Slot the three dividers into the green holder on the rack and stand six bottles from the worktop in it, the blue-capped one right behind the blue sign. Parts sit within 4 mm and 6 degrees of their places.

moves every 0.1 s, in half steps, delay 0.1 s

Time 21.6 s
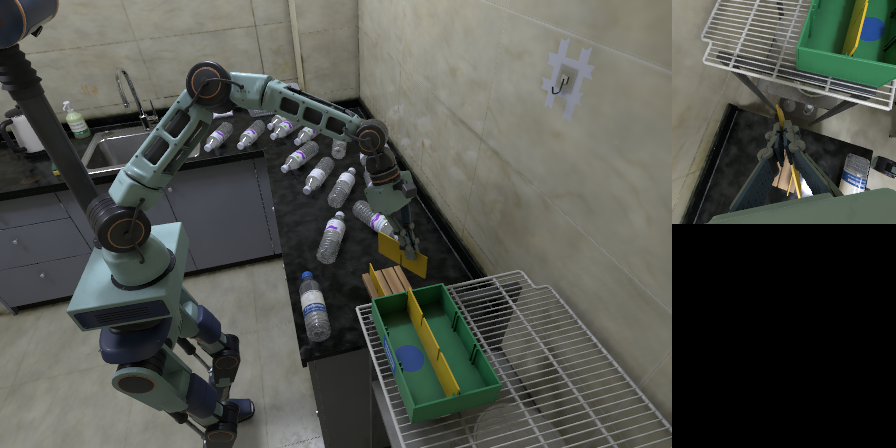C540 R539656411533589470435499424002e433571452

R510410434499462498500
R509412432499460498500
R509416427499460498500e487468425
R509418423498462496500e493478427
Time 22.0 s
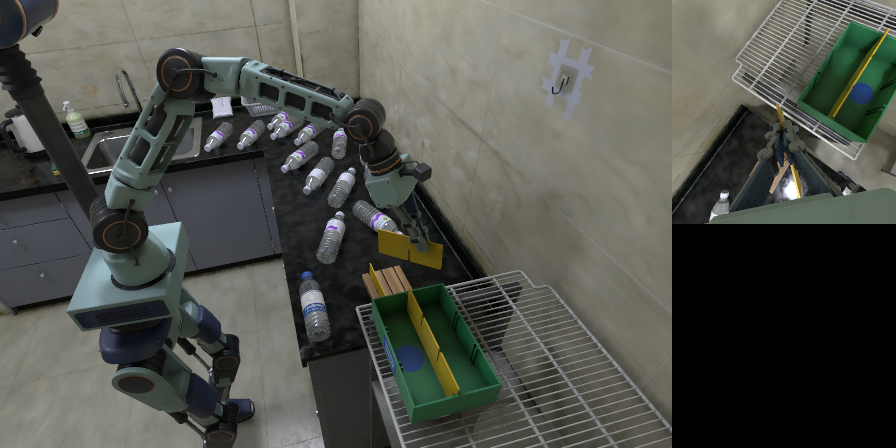C540 R541637396542589480459499409002e429561435

R509428420500462496500e501486425
R507436412500462496500
R507446403500460496500
R509462398501460497500
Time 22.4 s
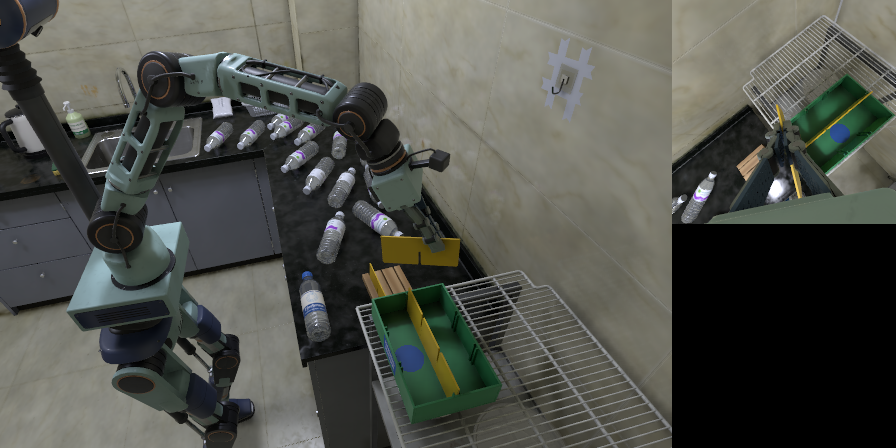C540 R542621378548588493487499401002e431560418

R510484392500462496500
R510508391500464496500
R507536403500472496500
R506556418498480496500
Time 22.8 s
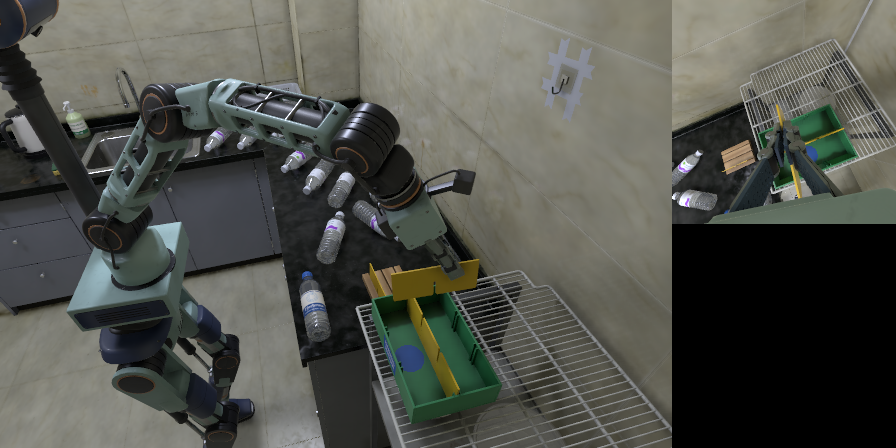C540 R544619355549587507515499401002e438570397

R504562448499488498500
R503552476
R501530493
R500508500500500500500
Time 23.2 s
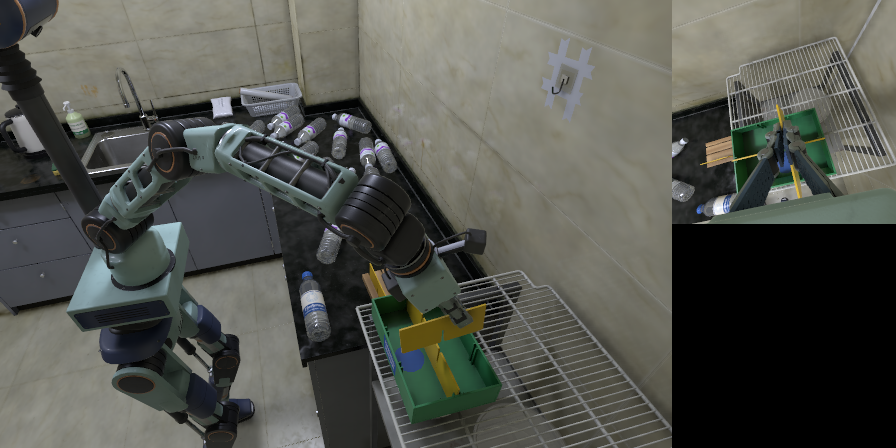C540 R545631345549586511522499403002e441575391

hold
hold
R499512498498498501500
R499522498
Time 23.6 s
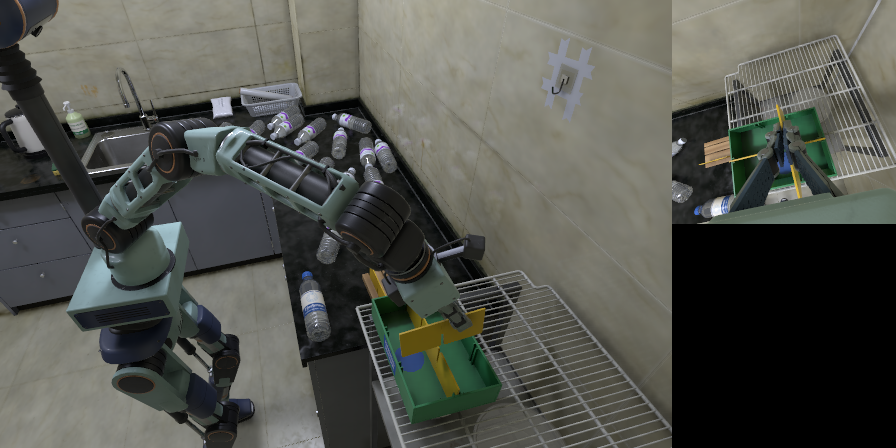C540 R545632345549586511523499403002e441575391

R499524498
R500520500
R500518500
R500518500
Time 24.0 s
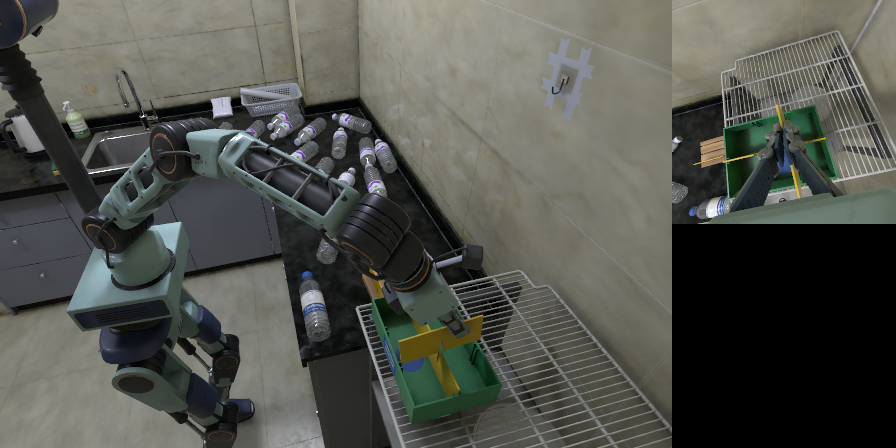C540 R545637345549586511524499403002e441575391

R497514499
R495510498
R496510497
R499514498499500503500
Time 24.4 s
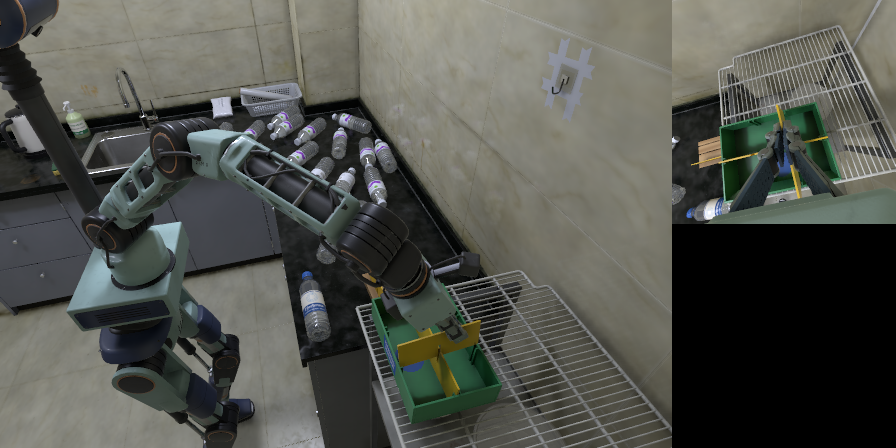C540 R545640345549586511523499403002e441575391

R502522499498500505500
R503528501497500511500
R504532500497500511500
R504534500497500511500
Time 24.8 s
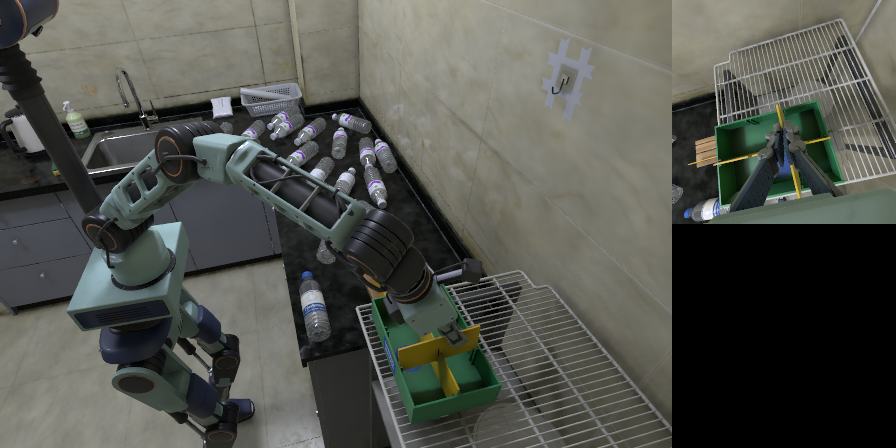C540 R545644345545589510523499403002e444579391

R504534498499500507500e522528502
R504534498498498505500e515522503
R502530499e507510501
R502522499e503504501
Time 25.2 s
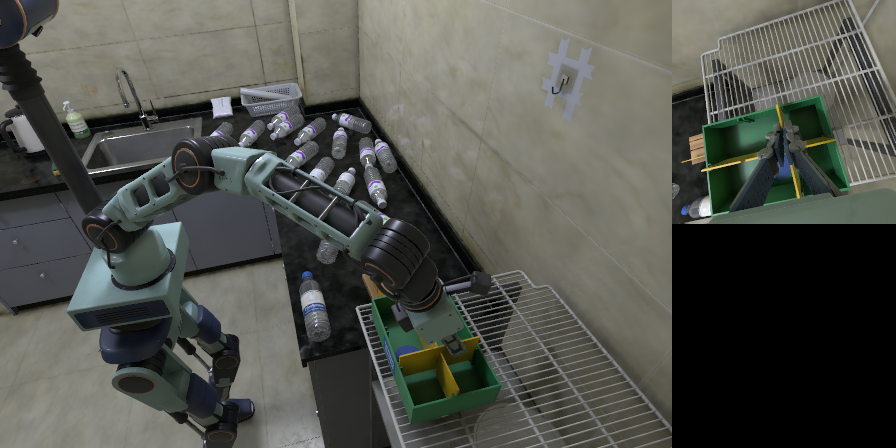C540 R546652345540591509523499403002e448584391

R500512500e501502502
hold
hold
hold
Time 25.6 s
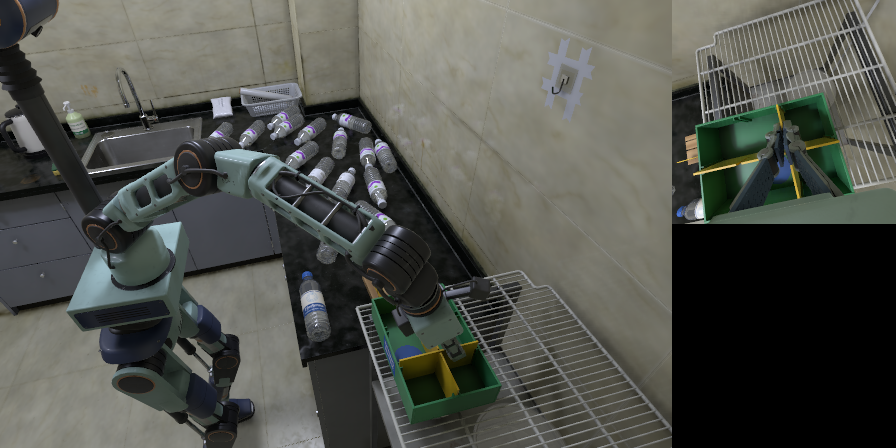C540 R546654346540591508523499403002e448584391

R499504498500500500518
hold
R500504500
hold
hold
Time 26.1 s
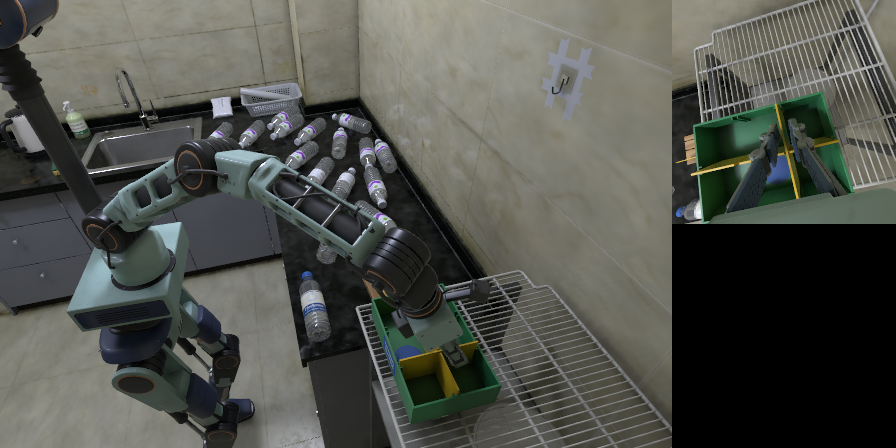C540 R546654345540591508523499403024e448584391

hold
R497490499
R489472497
R476448502500498500500
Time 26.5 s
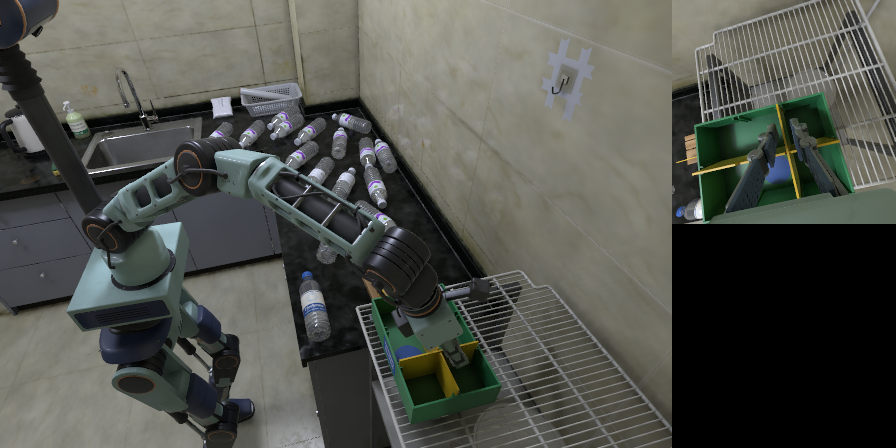C540 R546653345540591508524499403024e447582391

R463424511500494500500
R454420529500488500500
R449434552499480503500
R453454573499470503500
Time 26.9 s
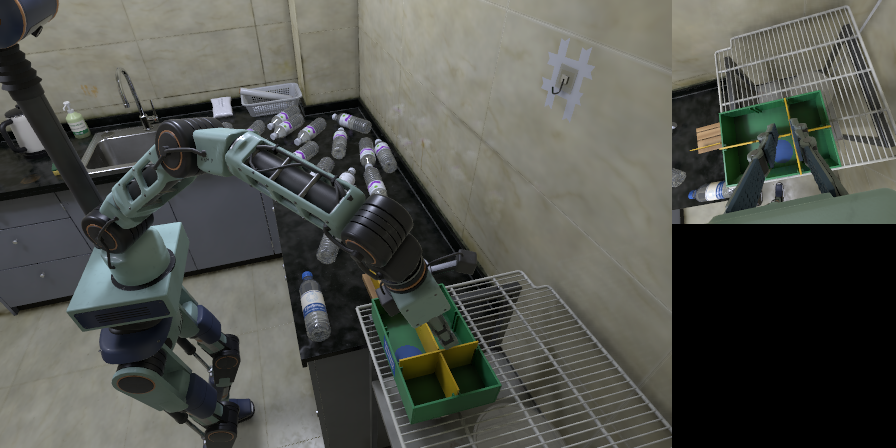C540 R537638349540591511530498404024e438571396

R457476584500466504500
R464498590500464504500
R472516588498464505500
R479528588498462505500
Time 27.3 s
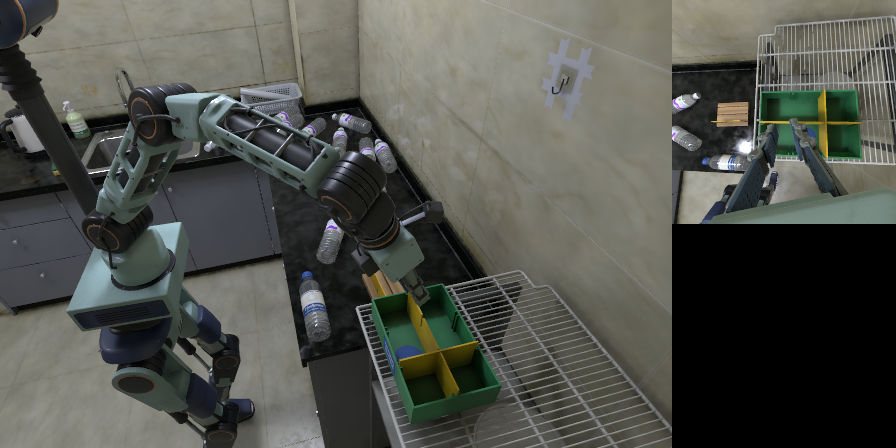C540 R528634368534592519553499415024e431562403

R484536588497462504500e497492529
R486544584499464503500e502498529
R488548584499464503500e507502521
R491552582497464504500
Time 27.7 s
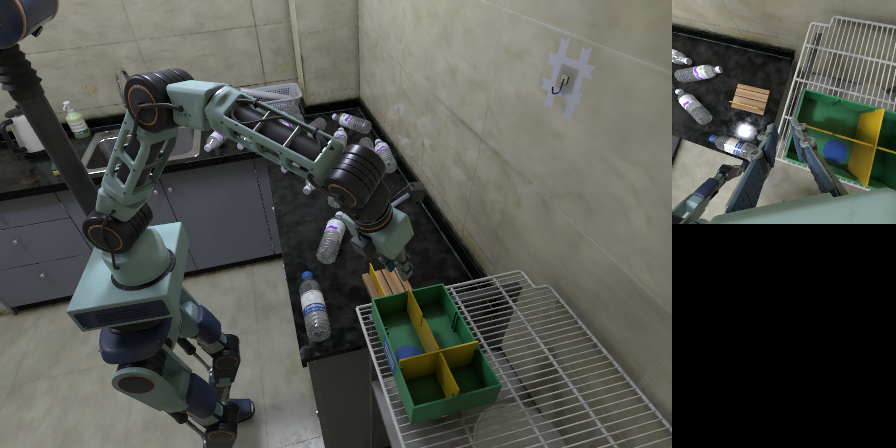C540 R525642386525593526574499433024e431561409

R493554581497464504500
R492556579497464504500
R496558577496464502500
R496558577496464502500
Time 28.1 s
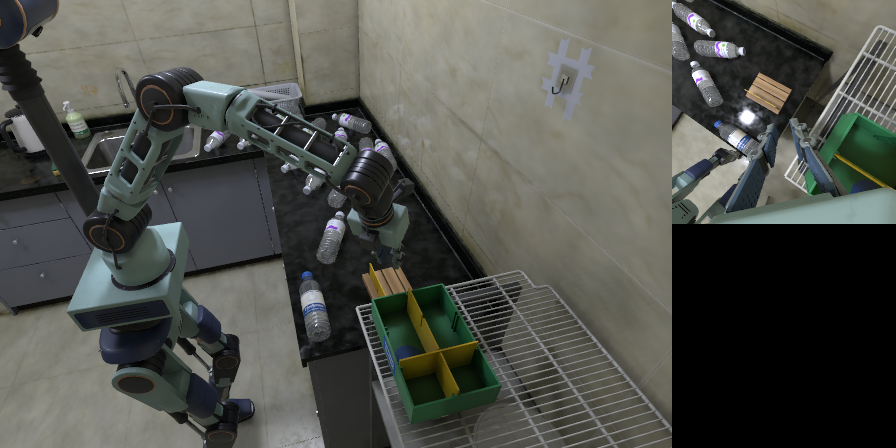C540 R523654404515594530590499456024e435563413

R495558575496464502500
R497560574498464501500
R496562577498464501500
R496564573496464500500
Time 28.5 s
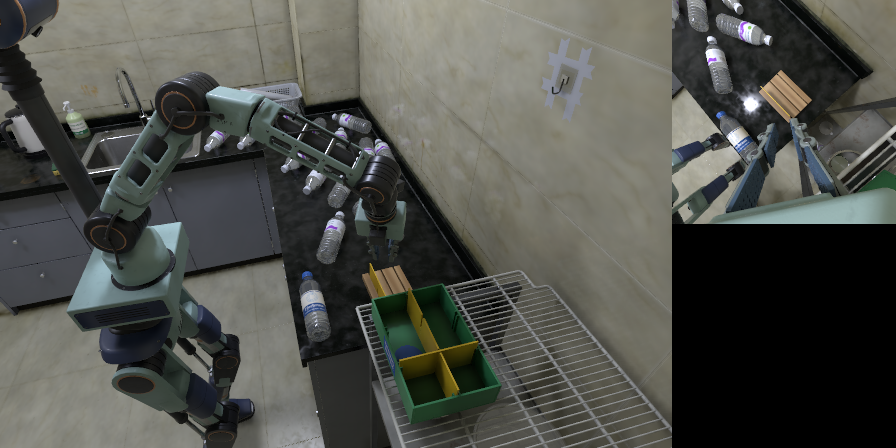C540 R523668420506595530598500482024e440568417

R496566573496464500500
R497570570497464499500
R495574564497466499500e531538533
R494580557497470499500
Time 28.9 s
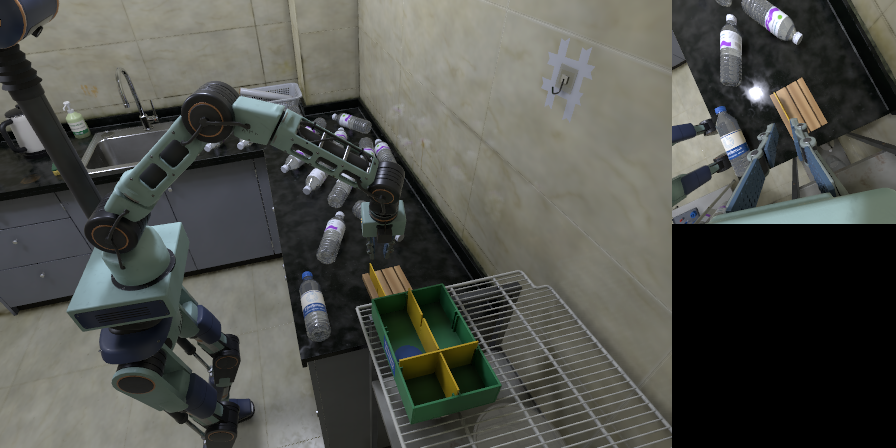C540 R522683436497596528599500510024e447576423

R495586550497476499500
R497582533499484498500
R498564517499492498500
R498540505
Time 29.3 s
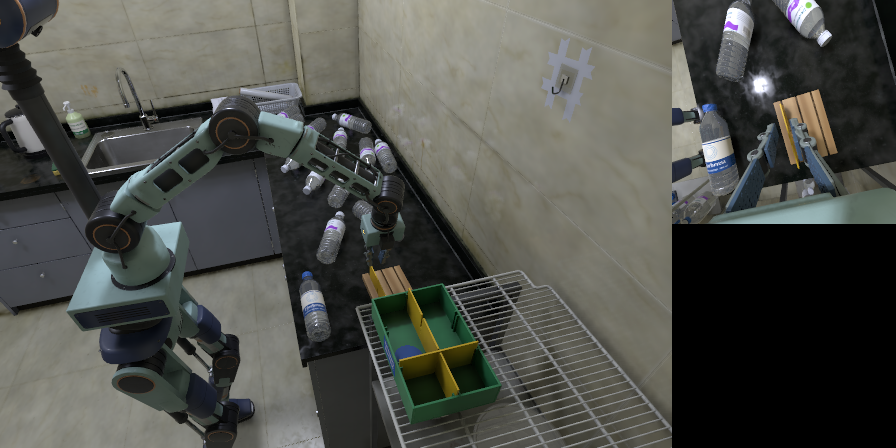C540 R521700445493596525597500526024e453585427

R499518503
hold
hold
R499512498
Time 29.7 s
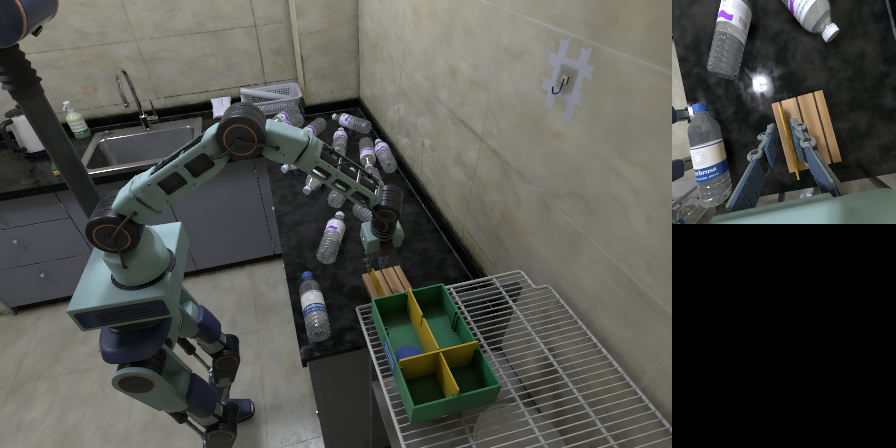C540 R521704446493597525596500527024e454587427

R499528498
R499542498500498500500
R499544498
R499536498
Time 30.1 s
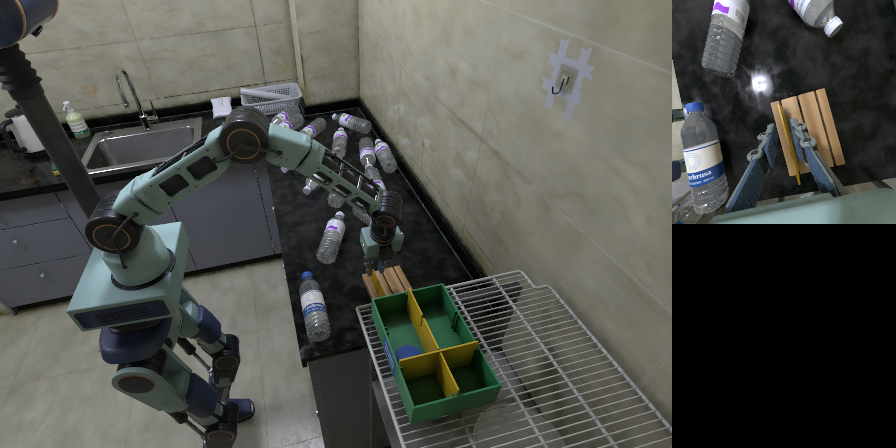C540 R521711446493597525596500527024e456591427

R500526500
R500514500
hold
hold
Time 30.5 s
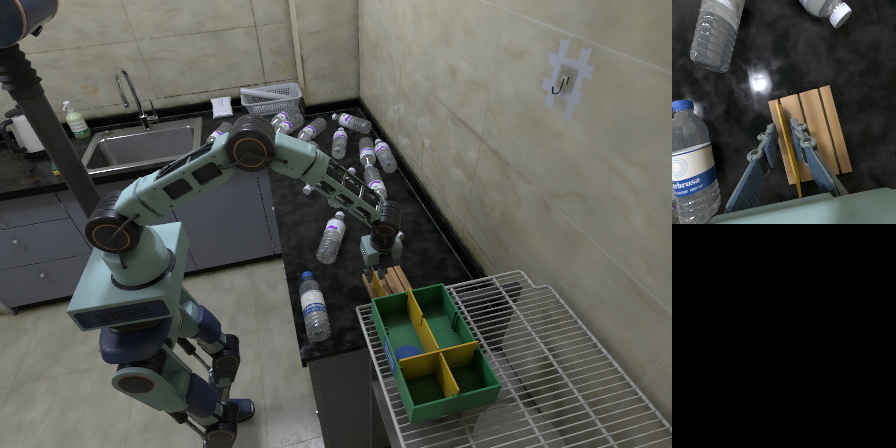C540 R521716446493597525596500528024e457593426

hold
R500500500500500500476
hold
hold
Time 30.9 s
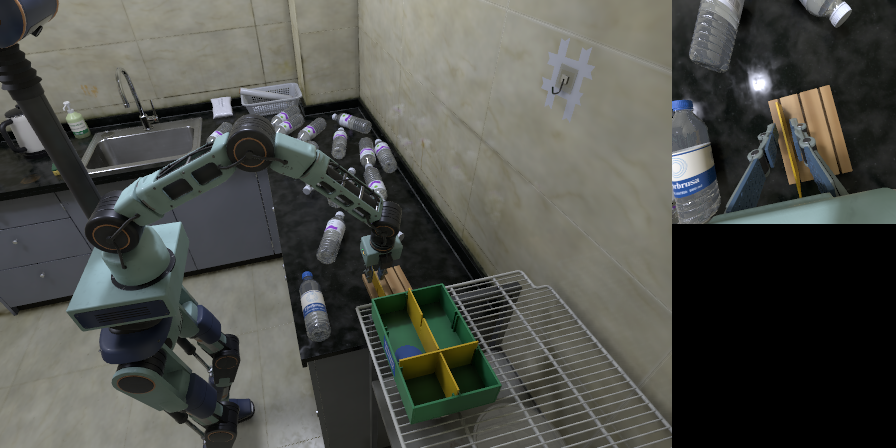C540 R521715446493597525596500528014e457593426

hold
hold
hold
R502490499
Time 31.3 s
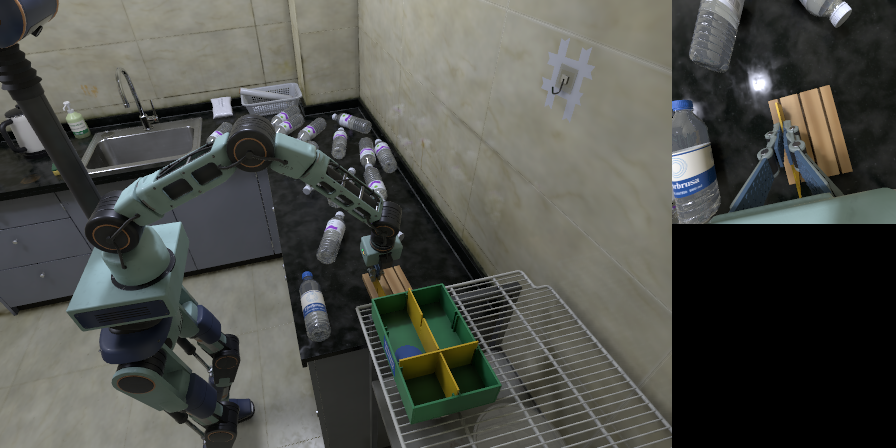C540 R521716446493597525596500528002e457593426

R502472499
R502446495500502500500
R502424490500504500500e476458502
R506408481501510502500e471452497
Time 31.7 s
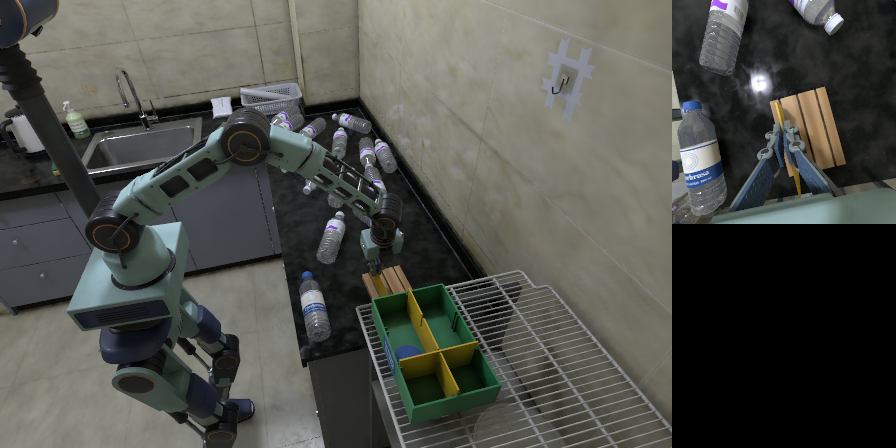C540 R521705444494597525597499526002e454587426

R509404470501518502500e469452489
R512404459503528501500e468454483
R510406456503534501500e468456483
R511408453503534501500e469458485
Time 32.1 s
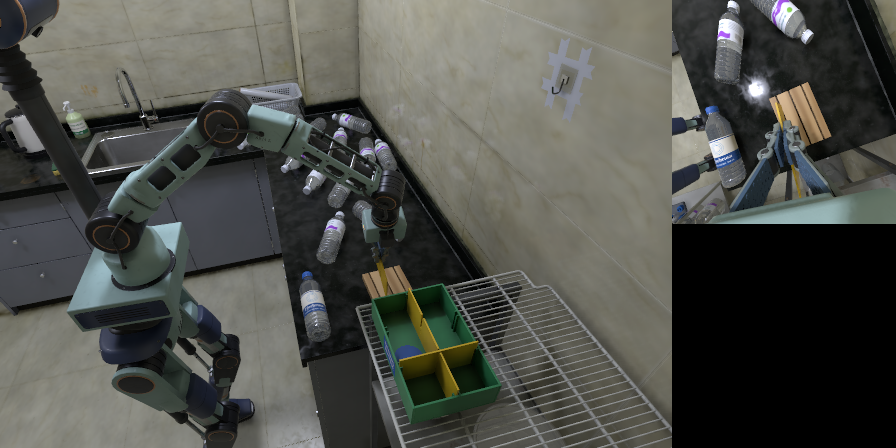C540 R523684436499596527600499506002e447576423

R514410454503536501500
R513412452503536501500
R512412450503536501500
R512412450502536499500
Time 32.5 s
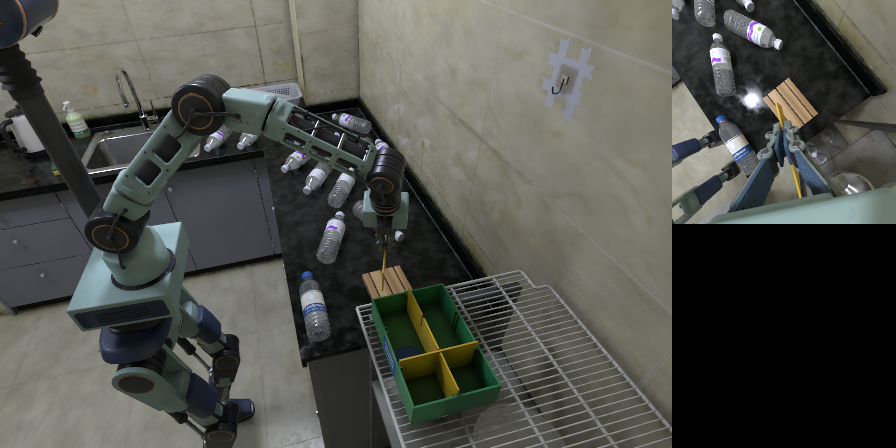C540 R526664426507596529598500479002e440568420

R512414450502536499500
R512414450502536499500
R513416448502536499500
R513418448502536499500
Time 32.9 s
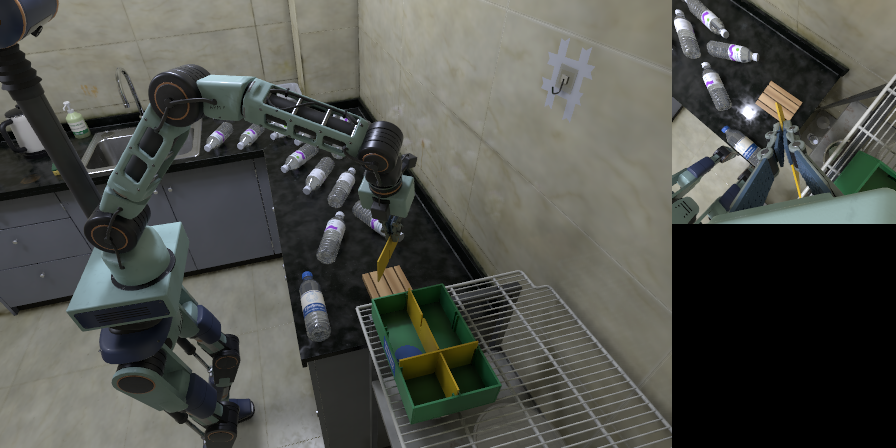C540 R528645415516595527588499453002e434563417

R512422446500536500500
R514422441502538499500
R514426438502538499500
R514432433502536499500
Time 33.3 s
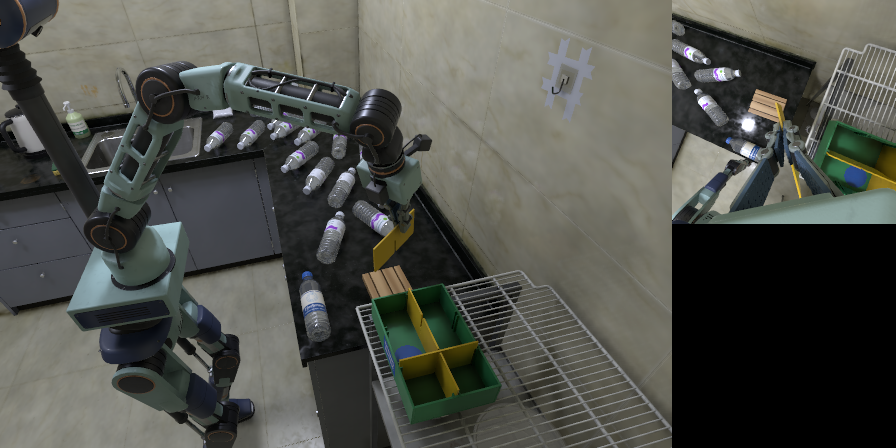C540 R531628402523595522571499430002e432561414

R516438428502536499500
R518450423501536497500
R521462416501538497500e522520477
R522482414501536497500
